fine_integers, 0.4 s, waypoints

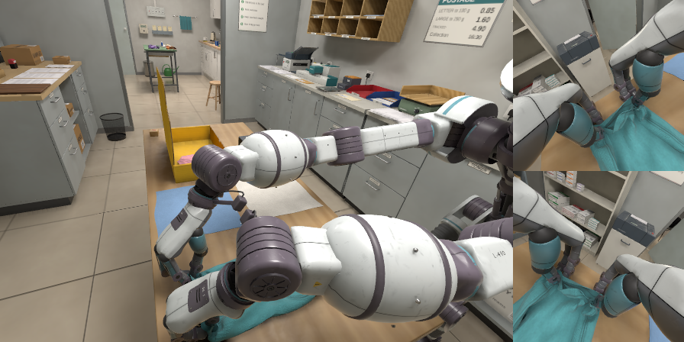R 1085 -83 36, -15 14 -98, 98 14 -13, 0, tips 20 56 150, 32 66 154, 6 67 154. L 1080 25 33, -16 -13 -98, -98 13 14, 0, tips 22 -49 153, 30 -69 155, 6 -66 154. Base. Camera 1118 276 525, -37 -77 -52, -92 39 7
108508,-8311,3564,-19392,-22014,-136,0,2032,5574,15037,3216,6596,15414,621,6707,15378,108039,2464,3291,19441,-21973,-67,0,2161,-4919,15284,2961,-6868,15503,579,-6626,15380,0,0,0

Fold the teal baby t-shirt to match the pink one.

108874,-8237,3565,-19514,-22217,-424,1103,2179,4002,15401,2978,7451,15448,599,7394,15503,108502,2455,3293,19543,-22144,309,957,2148,-4143,15359,2966,-7332,15445,577,-7389,15476,8,-11,-1
